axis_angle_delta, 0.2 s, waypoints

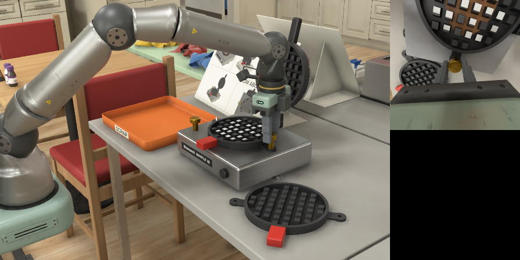R 589 -310 111, 0 0 -100, 94 34 0, 28. Camera -157 -1135 607, 49 78 -40, 83 -55 -4

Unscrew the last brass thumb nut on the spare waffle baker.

position: 0.0 0.0 0.3; rotation: 0.00 0.00 1.00 14.8; gripper: 0.0
